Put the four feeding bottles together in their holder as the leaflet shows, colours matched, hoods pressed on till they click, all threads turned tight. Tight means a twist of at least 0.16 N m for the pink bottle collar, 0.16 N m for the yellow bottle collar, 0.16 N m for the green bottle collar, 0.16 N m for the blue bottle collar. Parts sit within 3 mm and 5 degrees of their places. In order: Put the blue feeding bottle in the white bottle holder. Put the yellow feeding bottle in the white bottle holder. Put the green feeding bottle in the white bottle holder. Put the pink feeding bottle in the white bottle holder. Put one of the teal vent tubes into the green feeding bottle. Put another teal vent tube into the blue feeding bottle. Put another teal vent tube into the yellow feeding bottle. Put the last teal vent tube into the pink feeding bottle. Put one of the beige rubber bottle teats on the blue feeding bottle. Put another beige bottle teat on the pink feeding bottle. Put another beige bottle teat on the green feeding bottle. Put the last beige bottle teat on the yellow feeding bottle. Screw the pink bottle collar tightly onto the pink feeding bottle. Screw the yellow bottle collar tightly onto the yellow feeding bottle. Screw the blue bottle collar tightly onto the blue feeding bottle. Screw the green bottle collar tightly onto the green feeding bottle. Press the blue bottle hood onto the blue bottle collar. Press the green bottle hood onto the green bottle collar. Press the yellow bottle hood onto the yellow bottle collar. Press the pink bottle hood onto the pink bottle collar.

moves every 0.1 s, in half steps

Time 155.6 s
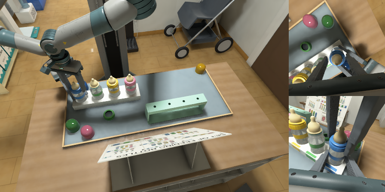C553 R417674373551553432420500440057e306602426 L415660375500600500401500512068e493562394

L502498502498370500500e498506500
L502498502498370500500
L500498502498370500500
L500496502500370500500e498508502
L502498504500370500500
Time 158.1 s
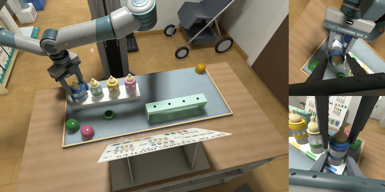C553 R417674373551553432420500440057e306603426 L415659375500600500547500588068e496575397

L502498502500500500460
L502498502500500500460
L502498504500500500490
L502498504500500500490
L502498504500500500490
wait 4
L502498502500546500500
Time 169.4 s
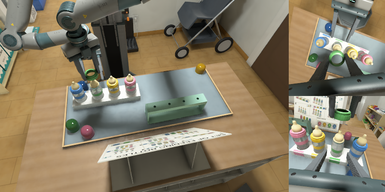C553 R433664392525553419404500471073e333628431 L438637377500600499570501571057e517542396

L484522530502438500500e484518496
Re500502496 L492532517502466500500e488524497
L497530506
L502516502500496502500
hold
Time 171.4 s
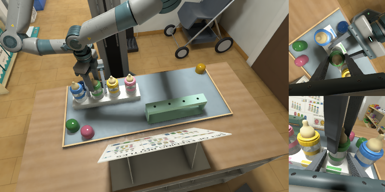C553 R437674377525553419404500471073e337628426 L436659380500600500521500598057e513557395

hold
hold
hold
hold
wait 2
L502500504500546500500
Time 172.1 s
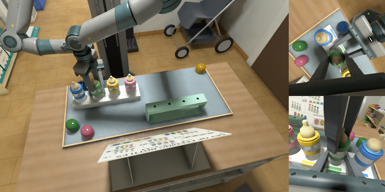C553 R437674377525553419404500471057e337628426 L436659380500600500521500598057e513557395

L502500504500592500500e498496500
L502500504500628500500
L502500502500636500500e490486497
L502500502500636500500
L502500502500638500500
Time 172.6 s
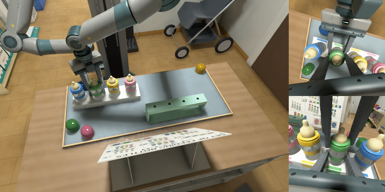C553 R437674377525553419404500471057e337628425 L436659380500600500586500551057e512555395

L502500502500638500500e496494500
L504500502500638500500
L504500502500638500500e494490499
L504500504500638500500
L504500502498638500500e494492499
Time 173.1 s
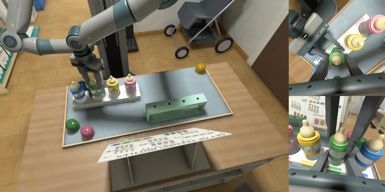C553 R437674377525553419404500470057e337627426 L436659380500600500589500454057e511553395

Re498502498 L502500502500638500500
L502500502500638500500e492492499
Re498506496 L502500502500638498500
R500498502500500500500 L502500502498638500500e494492499
Re498508496 L502500502500638500500
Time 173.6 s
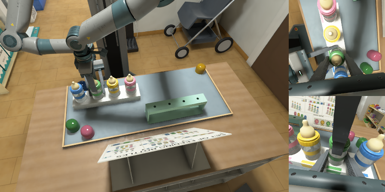C553 R437674377525553419404500471057e337627426 L437659380500600500507500400057e510551394

L502500502500638500500e494494499
Re498506496 L502500502500638500500
L502500502498640500500
L502500502500640500500e496498500
L502500502500638500500
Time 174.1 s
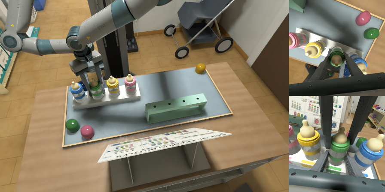C553 R437674377525553419404500470057e337627426 L436659380500600500418500442057e510550394

L502500502500638500500e494494499
L502500502498638500500
L502498502498638500500
L502498502500638500500e498498500
L502498502500638500500
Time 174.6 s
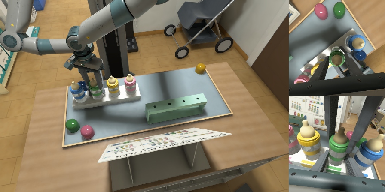C553 R437674377525553419404500470057e337627426 L436659380500600500408500539057e509549394

L502498502500638500500
L502498502500632500500e494494497
L502498502500594500500
hold
L502498502
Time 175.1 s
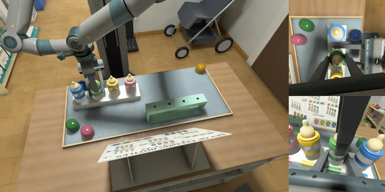C553 R437674377525553419404500471057e337628425 L436660380499600500465500594057e508548394

hold
hold
L502498502500500498511
R502498502
L502498502
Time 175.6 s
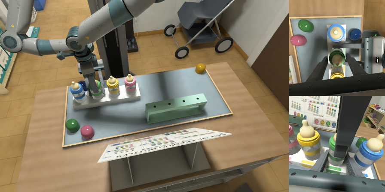C553 R437674377525553419404500470057e337628425 L436660380500600500466500594068e508548394

hold
L502498504498494500500
L502498504498458502500
L500498502500416502500
L502498502500384502500
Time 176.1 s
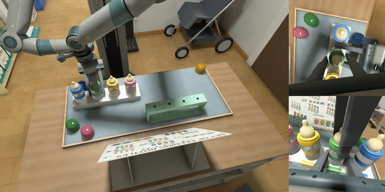C553 R437674377525553419404500471057e337628425 L436659380500600500441500580068e508548394

L502498502500372500500e498510500
L502498502500370500500
L502498502500370500500e498502500
L502500502500370500500
L502498502498370500500
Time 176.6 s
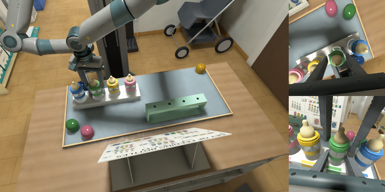C553 R437674377525553419404500470057e337627426 L436660380500600500400500498068e509549394

L502498502498370500500e500506500
L502498502500370500500
L502498502500370500500
L502498502500370500500e502508500
L502498502500370500500
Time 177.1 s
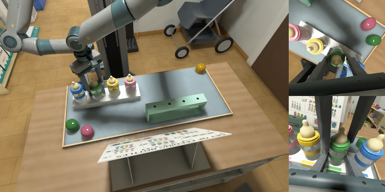C553 R437674377525553419404500470057e337628426 L437660380500600500445500416068e510551394

L502498504500370500500e498502500
L500498504500370500500
L500498502500370500500
L500500502500370500500
L502498502500370500500e502508500
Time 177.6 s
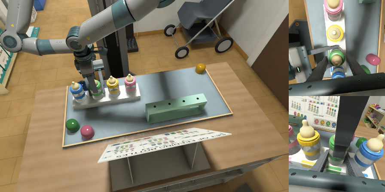C553 R437674377525553419404500470057e337628426 L436660380500600500537500407068e510552394

L502498502500370500500
L502498502498370500500
L502498502500370500500
L502498502500370500500e506512503
Re500494500 L502498502500370500500
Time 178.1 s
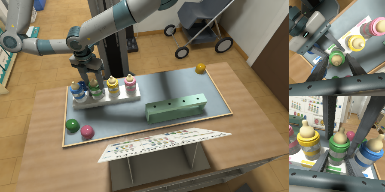C553 R437674377525553419404500470057e337628425 L436659380500600500597500478068e511554395

L502498502500370500500e500506500
L502500504500370500500
L502496502498370500500
L502496502498370500500
L502500504500376500500e506514503
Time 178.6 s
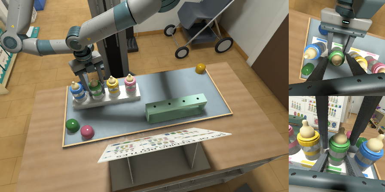C553 R437674377525553419404500470057e337628425 L437660380501600500574500567068e512556395

L502498502500412502500
hold
hold
L502500504500498500460
L502500502500500500460
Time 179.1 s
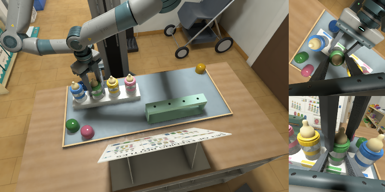C553 R437674377525553419404500471057e337628426 L437659380500600500551500586057e513557395

L502500502500500500460
L502498502500500500490
L502498502500500500490
L502498502500500500490
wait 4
L502500504500546500500
L502500504500592500500e494496499
L502500504500628500500
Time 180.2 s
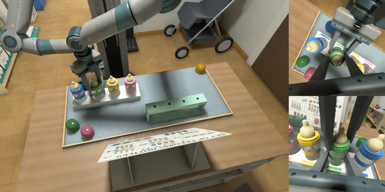C553 R437674377525553419404500471057e337628426 L437659380500600500568500573057e513556395

L502500504500638498500e488486497
L502500502500640500500
L502500502500640500500
L502500502500640500500e494494499
L502500502500640500500
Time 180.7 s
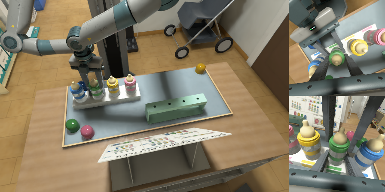C553 R437674377525553419404500470057e337628425 L436660380500600500598500479057e512554395

L502500504500640500500e492490499
L502500504500640498500
L502500504500642498500e492492499
Re498502498 L502500502500642500500
L502500502500640500500e496494500
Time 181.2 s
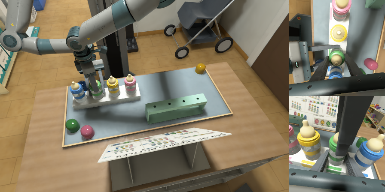C553 R437674377525553419404500470057e337627426 L436660380500600500531500405057e510552394

Re498506496 L504500502500640500500
L504500502500640500500e494494499
Re498506496 L502500502500640500500
L502500502500640500500e494494499
L502500502500640500500
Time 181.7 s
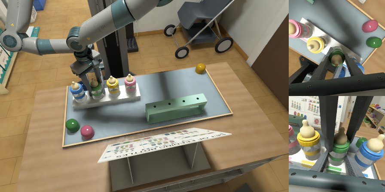C553 R437674377525553419404500470057e337627426 L436660380500600500435500424057e509551394

L502500502500640500500e494494499
L504500502500640500500
L504500502500642500500
L504500502500642498500e496496500
L504500504500644500500
